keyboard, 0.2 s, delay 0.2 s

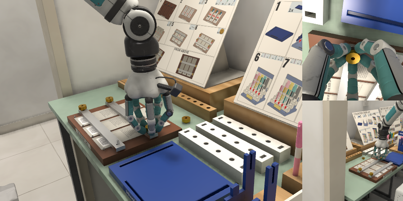R -32 343 647, 0 100 -1, -98 1 19, 22, tips 0 -19 147, 19 -6 147, 12 16 147, -11 15 148, -18 -6 147. Base. Camera 392, -3 39 92, 100 9 0

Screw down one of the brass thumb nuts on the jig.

> e20 x17 thumb 0 3 -2 index -6 2 -4 middle -3 -4 -4 ring 5 -7 -3 little 6 2 -4
